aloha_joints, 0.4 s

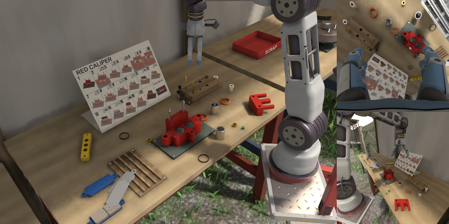R joints 38 10 93 0 78 -128, 685 -302 1147, 0 0 -100, 0 100 0, 126, tips 18 -74 147, 18 74 147, -18 74 147, -18 -74 147. Torso joints 347. Base. Camera 626 873 1752, 12 -78 -61, -99 -12 -5
[0.669, 0.169, 1.615, -0.001, 1.358, -2.239, 1.00, 0.018, -0.074, 0.147, 0.018, 0.074, 0.147, -0.018, 0.074, 0.147, -0.018, -0.074, 0.147, 0.347, 0.000, 0.000, 0.000]

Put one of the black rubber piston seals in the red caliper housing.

[0.598, 0.206, 1.576, 0.000, 1.360, -2.151, 0.95, 0.018, -0.067, 0.147, 0.018, 0.067, 0.147, -0.018, 0.067, 0.147, -0.018, -0.067, 0.147, 0.347, 0.000, 0.000, 0.000]
